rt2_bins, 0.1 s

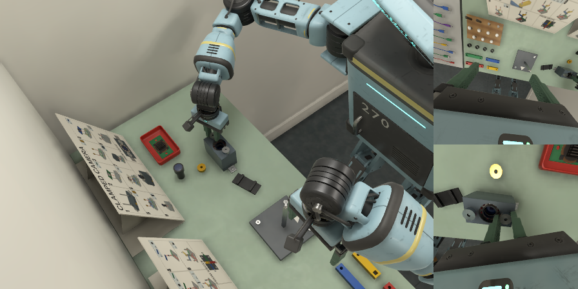R 399 -410 94, 0 0 -100, 35 -94 0, 23. L 485 116 405, 0 0 -100, 0 -100 0, 110. Base. Camera 761 294 1208, -26 -50 -83, -81 58 -9

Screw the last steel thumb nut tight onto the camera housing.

0 127 128 128 128 128 105 228 128 128 128 128 128 128 0 128 128 128
